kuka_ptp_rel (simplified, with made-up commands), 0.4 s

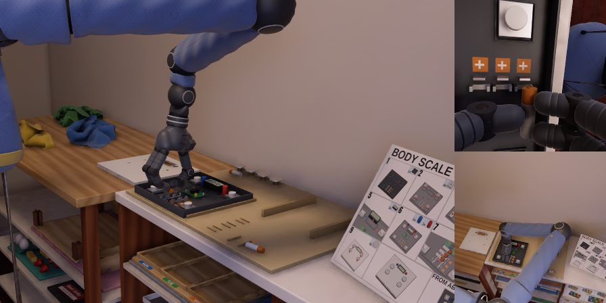R joints 94 24 -114 112 -69 7 -4, 591 -46 57, -20 0 -98, -98 -1 20, 6, tips 0 -17 159, 15 12 160, -15 12 160. Torso joints 803. Base. Camera -240 -1405 588, 59 77 -26, 80 -61 2

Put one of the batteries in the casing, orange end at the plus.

PTP_REL {A1 -1.49, A2 -0.52, A3 -0.53, A4 -1.11, A5 0.60, A6 -1.25, A7 -0.57}
GRIP(0.0)
